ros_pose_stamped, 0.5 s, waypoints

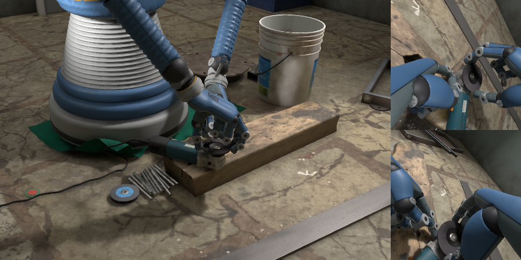R 644 14 186, 0 0 -100, 62 79 0, 92, tips 25 13 198, 42 131 200, 11 130 200, -19 69 90. L 526 21 174, 15 -95 -27, -67 -30 68, 0, tips 55 -124 151, 50 -176 193, 10 -65 103, -18 -60 95. Camera 1627 -858 976, -68 54 -49, 61 79 1
right_pose: {position: {x: 0.6442, y: 0.0140, z: 0.1862}, orientation: {x: -0.327, y: -0.945, z: -0.001, w: 0.000}}
right_gripper: {position: 0.0916}
right_thumb: {thumb_x: 0.0246, thumb_y: 0.0133, thumb_z: 0.1980}
right_index: {index_x: 0.0420, index_y: 0.1312, index_z: 0.1996}
right_middle: {middle_x: 0.0107, middle_y: 0.1303, middle_z: 0.1996}
right_ring: {ring_x: -0.0185, ring_y: 0.0690, ring_z: 0.0900}
left_pose: {position: {x: 0.5261, y: 0.0214, z: 0.1744}, orientation: {x: 0.757, y: -0.246, z: 0.275, w: 0.540}}
left_gripper: {position: 0.0000}
left_thumb: {thumb_x: 0.0554, thumb_y: -0.1240, thumb_z: 0.1511}
left_index: {index_x: 0.0501, index_y: -0.1763, index_z: 0.1933}
left_middle: {middle_x: 0.0095, middle_y: -0.0646, middle_z: 0.1031}
left_ring: {ring_x: -0.0184, ring_y: -0.0599, ring_z: 0.0950}

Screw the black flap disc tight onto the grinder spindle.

right_pose: {position: {x: 0.6441, y: 0.0114, z: 0.1879}, orientation: {x: -0.722, y: -0.692, z: 0.000, w: 0.002}}
right_gripper: {position: 0.0770}
right_thumb: {thumb_x: 0.0286, thumb_y: 0.0423, thumb_z: 0.1960}
right_index: {index_x: 0.0409, index_y: 0.1177, index_z: 0.1986}
right_middle: {middle_x: 0.0102, middle_y: 0.1163, middle_z: 0.1966}
right_ring: {ring_x: -0.0185, ring_y: 0.0686, ring_z: 0.0903}
left_pose: {position: {x: 0.5255, y: 0.0167, z: 0.1777}, orientation: {x: 0.752, y: -0.251, z: 0.274, w: 0.544}}
left_thumb: {thumb_x: 0.0553, thumb_y: -0.1240, thumb_z: 0.1511}
left_index: {index_x: 0.0512, index_y: -0.1723, index_z: 0.1943}
left_middle: {middle_x: 0.0094, middle_y: -0.0645, middle_z: 0.1035}
left_ring: {ring_x: -0.0185, ring_y: -0.0599, ring_z: 0.0949}
